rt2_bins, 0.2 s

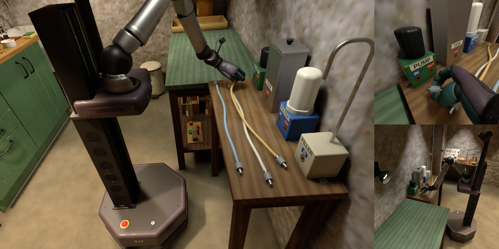R 592 276 853, 58 31 -76, 54 -84 7, 15, tips 14 33 124, 24 61 124, 6 64 126, -10 43 56, -22 42 51. Base. Camera 333 -790 1402, -3 78 -62, 100 -2 -7

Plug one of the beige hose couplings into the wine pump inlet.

0 131 132 128 130 130 101 255 129 128 128 128 128 128 127 127 128 128 128 128 128 128 128 128 128 128
